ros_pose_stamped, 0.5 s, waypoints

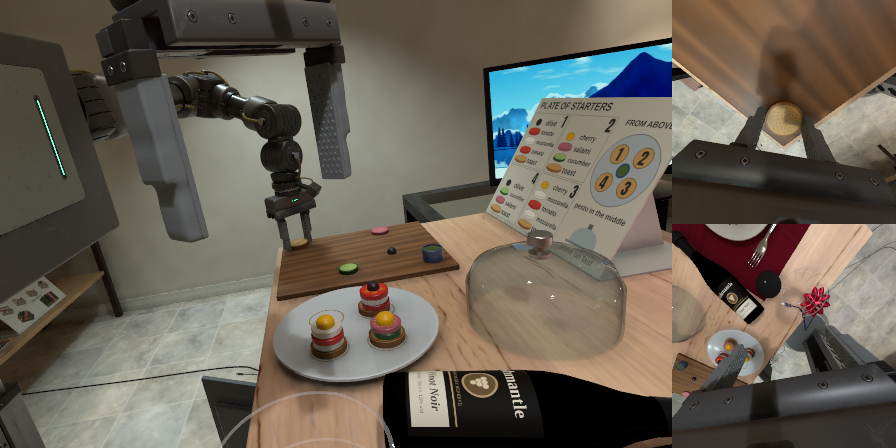R 431 -213 305, 0 0 -100, -64 -77 0, 110. L 366 492 26, 0 1 -100, -82 -58 0, 49. Base. Camera 464 -451 349, 0 95 -30, 99 -5 -15
right_pose: {position: {x: 0.4311, y: -0.2127, z: 0.3051}, orientation: {x: -0.940, y: 0.342, z: 0.001, w: 0.001}}
right_gripper: {position: 0.1100}
left_pose: {position: {x: 0.3658, y: 0.4919, z: 0.0264}, orientation: {x: -0.888, y: 0.460, z: 0.003, w: 0.001}}
left_gripper: {position: 0.0495}
base: {forward: 0.0000, left: 0.0000, turn_left: 0.000}

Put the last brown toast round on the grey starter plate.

right_pose: {position: {x: 0.4309, y: -0.2127, z: 0.3051}, orientation: {x: -0.940, y: 0.342, z: 0.001, w: 0.001}}
left_pose: {position: {x: 0.3695, y: 0.4653, z: 0.0471}, orientation: {x: -0.888, y: 0.460, z: 0.002, w: 0.001}}
left_gripper: {position: 0.0459}
base: {forward: 0.0001, left: 0.0000, turn_left: 0.000}
